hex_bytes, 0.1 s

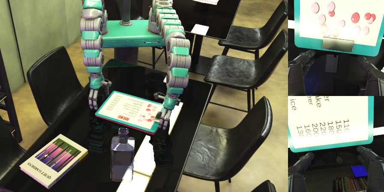R -159 1042 1281, 12 99 -5, -43 0 -90, 111, tips 0 -65 145, 12 61 148, -12 64 146. L 171 1037 1160, -11 99 4, 30 0 95, 112, tips 0 66 146, 12 -61 148, -12 -65 147. Camera 1065, 4 62 79, 100 -6 0

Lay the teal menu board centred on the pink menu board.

7FA8537A37A77D975E0008007D38028008447F980082F8007E68257D58077F080818B8007ED7FA8007EA7F6800800800
